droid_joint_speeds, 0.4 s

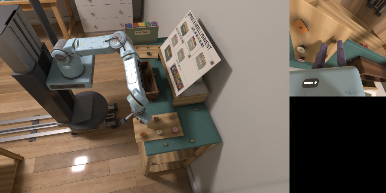R joints 13 68 -68 80 -90 -87 74, 493 -435 849, 3 -2 -100, -73 69 -3, 28. Torso joints 457. Base. Camera 459 -832 1670, 8 55 -83, 99 -9 4

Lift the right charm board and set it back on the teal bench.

[0.06, -0.11, 0.05, 0.29, 0.30, 0.25, -1.04, 0.61, 0.000, 0.000, 0.000, 0.000]
